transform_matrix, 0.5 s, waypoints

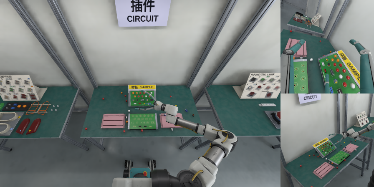R 632 -16 991, 48 82 -30, 85 -52 -7, 175, tips 0 -96 200, 83 48 200, -83 48 200. Base. Camera 75 -9 1882, 58 1 -81, 0 -100 0
matrix: 0.214 0.852 0.477 0.632 0.226 -0.519 0.825 -0.016 0.950 -0.069 -0.303 0.991; gripper: 0.175; thumb: 0.000 -0.096 0.200; index: 0.083 0.048 0.200; middle: -0.083 0.048 0.200
base: 0.000 0.000 0.000

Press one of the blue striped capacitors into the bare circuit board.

matrix: 0.396 0.839 0.373 0.612 0.586 -0.543 0.601 -0.026 0.707 -0.019 -0.707 0.911
